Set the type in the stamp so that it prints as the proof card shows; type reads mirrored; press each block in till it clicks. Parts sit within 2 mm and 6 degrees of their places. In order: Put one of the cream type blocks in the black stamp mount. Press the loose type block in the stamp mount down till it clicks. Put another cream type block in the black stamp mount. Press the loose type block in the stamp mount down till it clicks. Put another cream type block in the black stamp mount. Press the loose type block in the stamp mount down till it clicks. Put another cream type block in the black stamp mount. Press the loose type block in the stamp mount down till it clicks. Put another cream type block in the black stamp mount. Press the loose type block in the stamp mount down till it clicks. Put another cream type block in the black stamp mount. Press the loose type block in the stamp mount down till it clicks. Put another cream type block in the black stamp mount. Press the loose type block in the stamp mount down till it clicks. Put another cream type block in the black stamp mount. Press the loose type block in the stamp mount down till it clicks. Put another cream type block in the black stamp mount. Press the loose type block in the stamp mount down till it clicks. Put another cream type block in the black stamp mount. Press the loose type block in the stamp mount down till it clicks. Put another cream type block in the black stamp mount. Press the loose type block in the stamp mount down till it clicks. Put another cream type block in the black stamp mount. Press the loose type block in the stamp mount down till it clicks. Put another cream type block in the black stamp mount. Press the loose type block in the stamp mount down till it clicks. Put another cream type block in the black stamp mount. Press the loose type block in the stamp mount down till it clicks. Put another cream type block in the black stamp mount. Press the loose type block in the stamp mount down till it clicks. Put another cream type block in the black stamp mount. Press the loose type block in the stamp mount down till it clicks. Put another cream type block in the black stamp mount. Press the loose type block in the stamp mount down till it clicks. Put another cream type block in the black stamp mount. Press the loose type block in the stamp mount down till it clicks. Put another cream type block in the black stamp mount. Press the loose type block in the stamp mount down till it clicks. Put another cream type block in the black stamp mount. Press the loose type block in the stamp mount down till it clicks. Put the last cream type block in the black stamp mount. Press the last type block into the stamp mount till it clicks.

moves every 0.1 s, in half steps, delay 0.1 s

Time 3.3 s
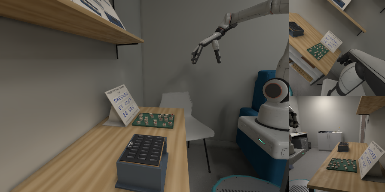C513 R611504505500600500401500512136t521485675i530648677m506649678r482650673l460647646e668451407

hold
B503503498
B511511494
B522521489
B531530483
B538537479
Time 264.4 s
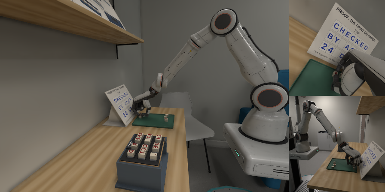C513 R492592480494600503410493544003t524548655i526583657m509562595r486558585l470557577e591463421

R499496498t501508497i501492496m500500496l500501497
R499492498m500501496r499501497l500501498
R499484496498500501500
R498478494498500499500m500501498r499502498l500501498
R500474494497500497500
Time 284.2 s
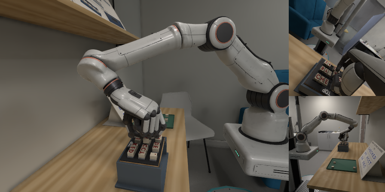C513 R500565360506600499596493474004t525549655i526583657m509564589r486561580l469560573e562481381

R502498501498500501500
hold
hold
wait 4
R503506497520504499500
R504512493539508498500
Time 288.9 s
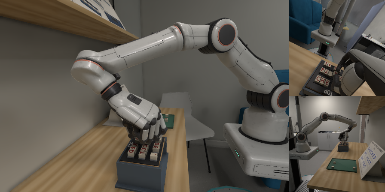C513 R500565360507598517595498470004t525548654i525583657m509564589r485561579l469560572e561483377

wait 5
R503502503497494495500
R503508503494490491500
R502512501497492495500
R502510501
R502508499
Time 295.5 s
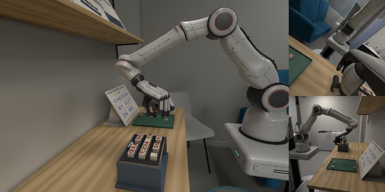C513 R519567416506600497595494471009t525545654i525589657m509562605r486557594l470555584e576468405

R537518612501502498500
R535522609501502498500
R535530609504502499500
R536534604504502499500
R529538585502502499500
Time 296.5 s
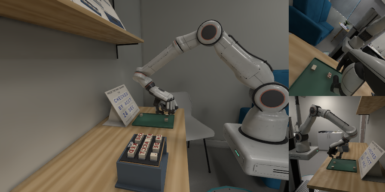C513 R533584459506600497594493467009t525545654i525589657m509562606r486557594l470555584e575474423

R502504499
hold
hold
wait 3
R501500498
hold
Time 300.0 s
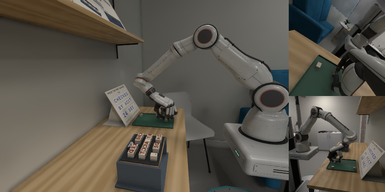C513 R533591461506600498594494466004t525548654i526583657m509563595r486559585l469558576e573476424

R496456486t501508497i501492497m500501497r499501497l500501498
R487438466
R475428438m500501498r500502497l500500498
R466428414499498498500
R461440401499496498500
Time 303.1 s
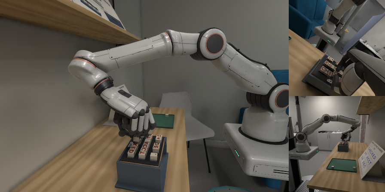C513 R492565362506600498596494474004t525548655i525583657m509564590r486561580l468559572e556489382

hold
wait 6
R501500498510498497500
R500504494519498493500
R500506492519500493500
R501508496514500496500
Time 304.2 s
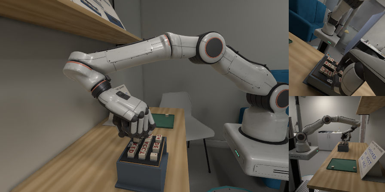C513 R492566362510599508596493474004t525548655i525583657m509564590r486561580l468559572e553494379

R502510499
R502512501
R502510501
R502508501
hold
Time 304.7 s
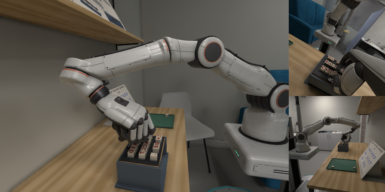C513 R492569362510599511596493474004t525548655i525583657m509564590r486561580l468559572e552496378

hold
hold
R502500501
R502502501
R502504501
R504504501
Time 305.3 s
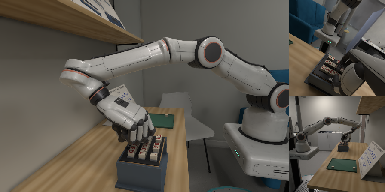C513 R492569362510599511596493474004t525548655i525583657m509564590r486561580l468559572e552496378

R504504501
R502504501
R502504501
hold
hold
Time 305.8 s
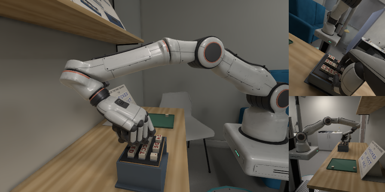C513 R492570362510599511596493474004t525548655i525583657m509564590r486561580l468559572e552496378

R502502501t500504498i501496498
R502498501t499500500i500499500
Rt500499500i500501500
R503496503498500501500t500498500i499502500
R504488507486502504500
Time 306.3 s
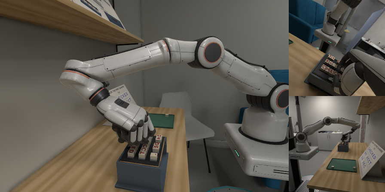C513 R492570362510599510596493474006t525547655i525584657m509564590r486561580l468559572e552496378

R505482511475502507500t500504500i501497500m499498515r500496514l502497512
R503484510481502507500t500507500i501495500
R501492504i501495500l501498509
R502496499498500501500t500504500i500494500
R502498501t500503500i500494500m500500501
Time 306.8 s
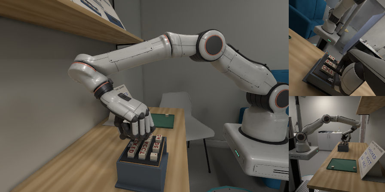C513 R492567362507600499596493474000t525553655i526579657m509562605r486557593l470555585e555490382

R502500501t500503500
R502502501t500504499
R502504501t500504499i500498499
R504506501t500501499i501497498
R504512501t501503498i502494497m500500498r500500498l500501498
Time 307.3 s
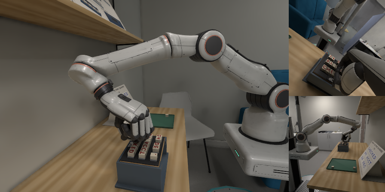C513 R492569362507600499596493474000t524557654i527575657m509561605r486557594l470555585e555490382

R502516501t500501499i501496499m500500495r500500496l501500496
R501520502t500503499i500495499r500500496l501501496
R501524502t500506498i500493498m500500495r500500496l501501496
R501524502i501493498m500500496r500500496l501501496
Rm500500496r500501496
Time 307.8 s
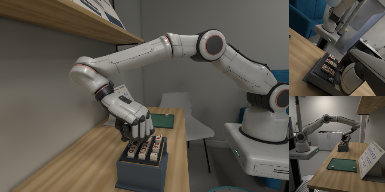C513 R492570362506600499596494473000t524557653i527573655m509562598r486557587l470557579e555490382

Rm500500496r500501496l500501497
Rm500500496r500501496l500501497
R501520504m500500496r500501496l500501497
R501510504m500501496l500501497
R501498504r499502498
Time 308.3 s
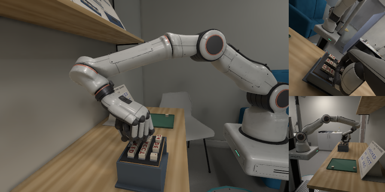C513 R492569362506600499596494474000t525557653i528573655m509562591r486558581l469558574e555490382

R502492508m500502498l500501499
R502488516r499502499
R503484534500498500500t501507497r500502499
R504482555500494500500
R506486585500486500500t501502498i500499498m500499504r500499502l501499502
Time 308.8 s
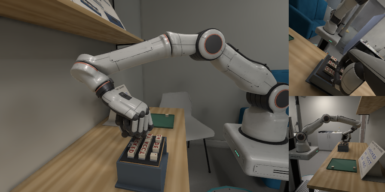C513 R492566369506600499597494476000t524557654i527573656m509564589r486561580l469559572e556488385

R506490608499478498500t500494500i498509499m500497510r500496505l502497505
R508492620499468498500t500488502i498515500m500499509r500499508l501497509
R508498622502462499500t500489501i498513501m500500506r500499506l500498505
R509500624504458499500m500500503l500499503
R509502626504456499500m500500503r500500503l500500503
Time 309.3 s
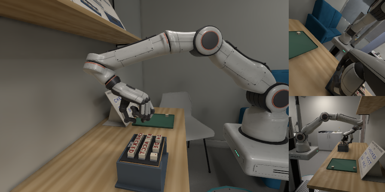C513 R493565401506600499600494506009t525545654i525588656m509562600r486558588l469556581e558484393

R507506626504456499500m500500503r500500503
R507506626504456499500m500500503r500500503l501500503
R507508625504456499500m500500503r500500502
R507510625504458501500m500500503r500499502
R507512625504458501500
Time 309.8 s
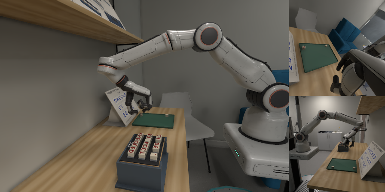C513 R495568435506600502589494545009t525545654i525589657m509562605r486558593l470555584e563480401

R507514625502456501500
R506516623502456501500
R506520623505458503500
R506526621505458503500
R505530617503458503500
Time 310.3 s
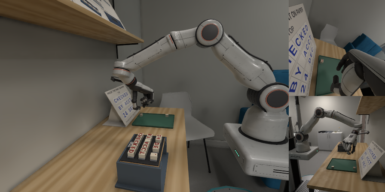C513 R496573468505600504564494576009t525545654i525589657m509561606r486557593l470555585e568475410

R504534600503462503500
R504536578503468503500
R503534549505476503500
R501528529505484503500
R501518510503492503500
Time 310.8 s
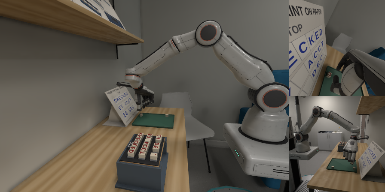C513 R497583487503600506542494591009t525545654i525589657m509561606r486557593l470555585e571475416

R501510502502496501500
R502504499
hold
hold
hold
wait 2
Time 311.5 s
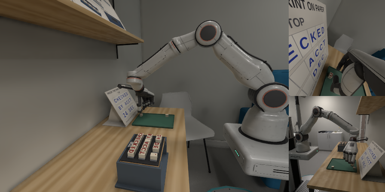C513 R497584488503600507540493591009t525545654i525589657m509561606r486557593l470555585e571475416

R501500498
hold
R499498498
hold
R502498499
R502500499
R497506503
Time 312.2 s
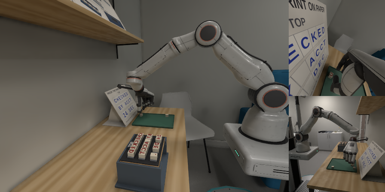C513 R497585487503600507540493591009t525545654i525589657m509561606r486557593l470555585e571475416

R493514504498498501500
R493518504498496501500
R495518503
R499518502
R500516500
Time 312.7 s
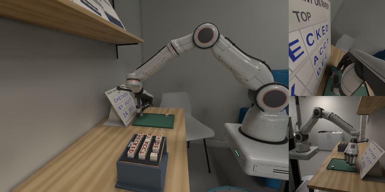C513 R495589488503600506538494592009t525545654i525589657m509561606r486557593l470555585e568478418

R502510499
R502506499
R502502499
hold
Rt500502500i500497500
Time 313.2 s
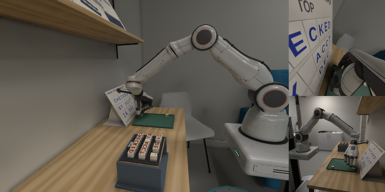C513 R495592488502600506538494592009t525545654i525589657m509561606r486557593l470555585e568479418

Rt500505500i501495500
Ri501495500
Ri501495500
Rt500498500i500499499
Rt500501499i500497498m500500498r500500498l500500498
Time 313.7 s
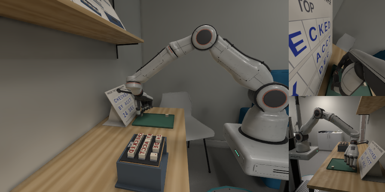C513 R495591488502600506538494592003t525548655i526584657m509562606r486557593l470555585e568478418

Rm500500496r500500496l500500497
Rt500504499i500497499m500499495r500500496l501500496
Rm500500495r500501496l501501497
Rm500500496l500501497
Ri501496499m500501497r500501498l500501498
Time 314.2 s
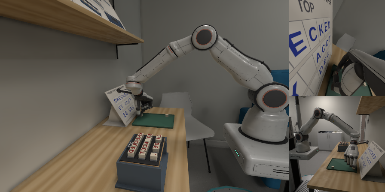C513 R495591488502600506538494592003t524548654i525584656m509561599r486558588l470556580e568478418

hold
R502492499
R503482497
R505462486500496500500t501505498i500496498r499501499
R505446472500492500500i500495498m500500499r499501498l500500499
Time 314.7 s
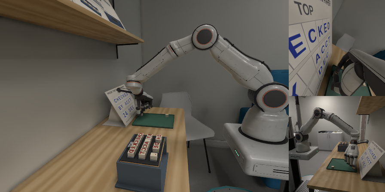C513 R495589488503600506538494592004t524548655i526583657m509562597r486558587l470557578e570476417

R505434443502486501500t501506498m500500497r500501497l500501498
R510432412500478500500t501507497i501494497m500501497r500501497l500501497
R513438393500466500500t501508497i501493497m500501497r500501497
R512450385499458498500m500501497r500501497l501501498
R515460380499456498500
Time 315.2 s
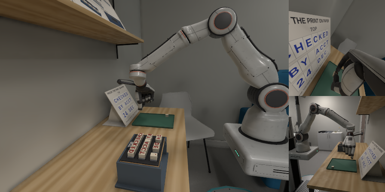C513 R497573467500600507517493598004t524548655i525583657m509563593r486560583l469558575e586462404

R515466378498454499500t501509496i501492496m500500497r500501498l500501498
R514472376498454499500
R514476376498454501500
R514480376496454501500
R514482376496454499500
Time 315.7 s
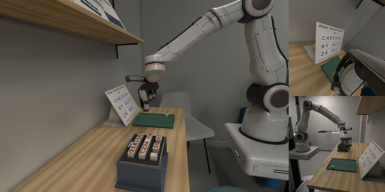C513 R500565434497600508474491596004t524548655i525583657m509563590r486561580l469559573e607453394

R512486375496454499500m500501499r499501499
R511488373496454499500
R513490372498454499500
R514492374498454499500
R512496375496452499500
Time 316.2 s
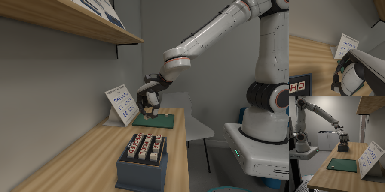C513 R503562399495600508436491576004t524548655i525583657m509564589r485561580l469559573e620451392

R512498375496454499500
R512500375496454499500
R510502375496454499500
R510506392496458499500
R507508411496464499500
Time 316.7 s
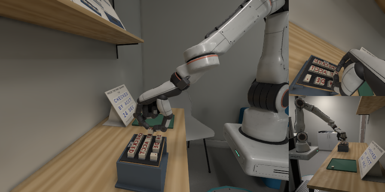C513 R506562365493600505410491542004t524548655i525583657m509564589r485561580l469559573e623450391

R506510436495474497500
R503510458496482499500
R500508477
R500504492
R500502500
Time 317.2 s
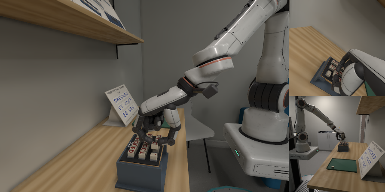C513 R506565352493600503404492526004t524548655i525583657m509564589r485561580l469559573e622451390

hold
R501500502498500499500
hold
hold
hold
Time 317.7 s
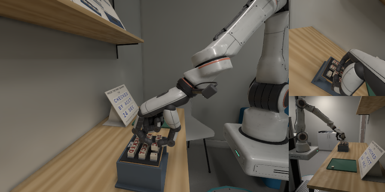C513 R506565351494600502404493526004t524548655i525583657m509564589r485561580l469559573e621451390

hold
R501498504
hold
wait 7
R501504502495500497500
R501508502491502496500
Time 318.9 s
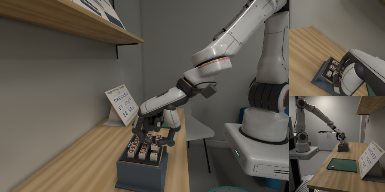C513 R506565352495600500404495526004t524548655i525583657m509564589r485561580l469559573e621451390

R501510504491502498500
R501512504496502499500
R501510502
R502508501
R502504501
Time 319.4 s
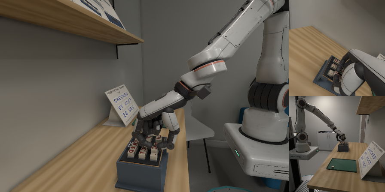C513 R506568352496600497404497527004t524548655i525583657m509564589r485561580l469559573e620451390

hold
hold
R502500501
R502502499
R500504500
R501504502
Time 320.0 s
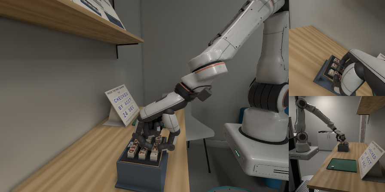C513 R507569351496600497404497527004t524548655i525583657m509564589r485561580l469559573e619451389

R501504502
R502504501
hold
hold
R501500502t501507497i501494498
